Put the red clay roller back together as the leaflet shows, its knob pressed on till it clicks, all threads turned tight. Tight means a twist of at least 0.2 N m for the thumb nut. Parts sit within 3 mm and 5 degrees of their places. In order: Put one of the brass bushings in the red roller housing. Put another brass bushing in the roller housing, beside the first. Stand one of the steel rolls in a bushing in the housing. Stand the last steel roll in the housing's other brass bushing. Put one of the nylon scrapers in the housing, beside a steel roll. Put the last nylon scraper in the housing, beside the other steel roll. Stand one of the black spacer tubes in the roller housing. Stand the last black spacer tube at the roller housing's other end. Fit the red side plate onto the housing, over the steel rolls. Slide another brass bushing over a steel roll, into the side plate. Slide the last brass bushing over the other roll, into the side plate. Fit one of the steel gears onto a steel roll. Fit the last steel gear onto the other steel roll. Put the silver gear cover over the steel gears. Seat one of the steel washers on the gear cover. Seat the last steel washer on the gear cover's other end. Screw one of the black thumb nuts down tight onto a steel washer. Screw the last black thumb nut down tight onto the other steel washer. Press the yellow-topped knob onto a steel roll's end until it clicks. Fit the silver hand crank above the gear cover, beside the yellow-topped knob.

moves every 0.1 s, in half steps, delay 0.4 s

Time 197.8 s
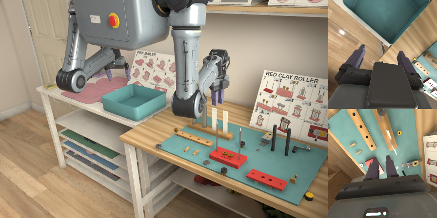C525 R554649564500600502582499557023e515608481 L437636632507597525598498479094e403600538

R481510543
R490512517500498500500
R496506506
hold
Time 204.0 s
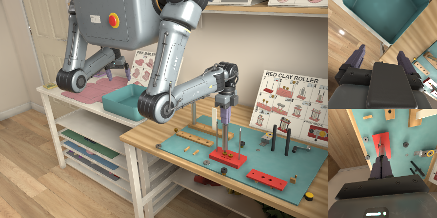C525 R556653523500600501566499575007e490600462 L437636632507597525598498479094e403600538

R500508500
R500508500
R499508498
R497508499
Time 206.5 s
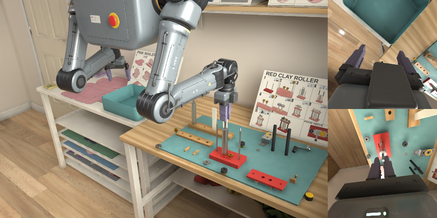C525 R555648523500600501566499575014e489599461 L437636632507597525598498479094e403600538

R469504600
R467506601
R467506601
R468504598e529512577
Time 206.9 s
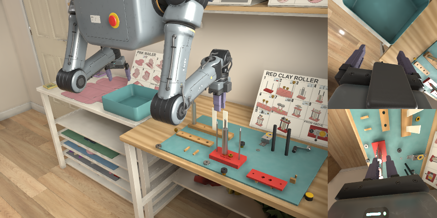C525 R551643537500600500566499575023e501603463 L437636632507597525598498479094e403600538

R469504600e522508582
R466504599
R466504599
R470506598
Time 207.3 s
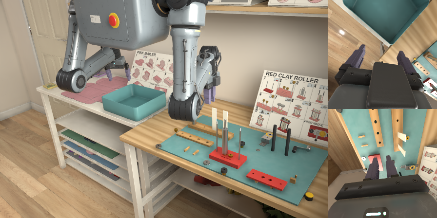C525 R544644559500600500566500575023e513608476 L437636632507597525598498479094e403600538

R470504593
R474504583
R482510555500498500500
R490514528
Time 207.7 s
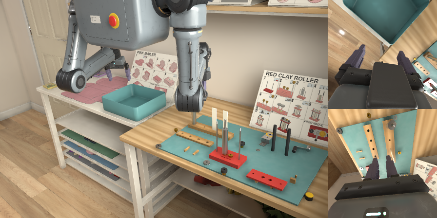C525 R537645581500600500566500575023e518609494 L437636632507597525598498479094e403600538

R495510509
hold
hold
hold
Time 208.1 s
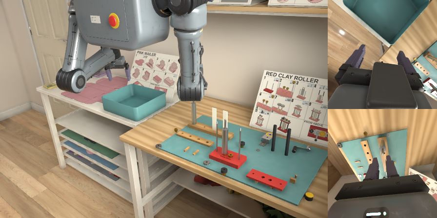C525 R532647598500600500566500575023e520606509 L437636632507596525598498479094e403600538

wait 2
R500512500
R500524500
R500530500
R500530500
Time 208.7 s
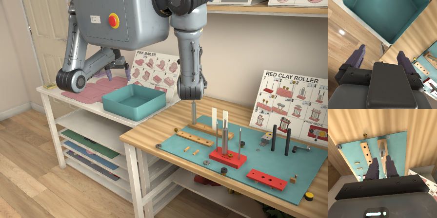C525 R531648599500600500566500576023e520606510 L437636632507597525598498479094e403600538

R500530500
R498532501
R498528501
R500522500
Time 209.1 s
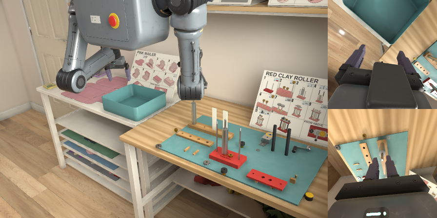C525 R531652599500600500566500576023e520606510 L437636632507597525598498479094e403600538

R502514499
hold
hold
R500498500500500500476
